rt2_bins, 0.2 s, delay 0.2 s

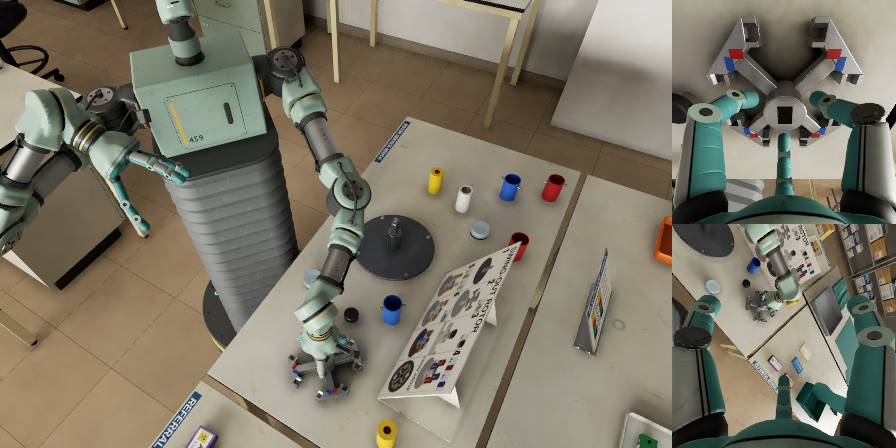R 384 -105 522, 48 61 -63, 87 -39 29, 142, tips 0 -82 147, 71 41 147, -71 41 147. L 602 108 49, 0 0 -100, 94 -34 0, 66, tips 0 41 146, 35 -20 146, -36 -20 146. Base. Camera 1075 33 1159, -61 17 -78, 32 95 -4

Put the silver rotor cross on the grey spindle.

0 128 128 128 128 128 128 0 128 128 128 128 128 128 128 128 128 128 129 128 128 128 128 137 128 128 128 128 128 128 128 128 128 128 128 128
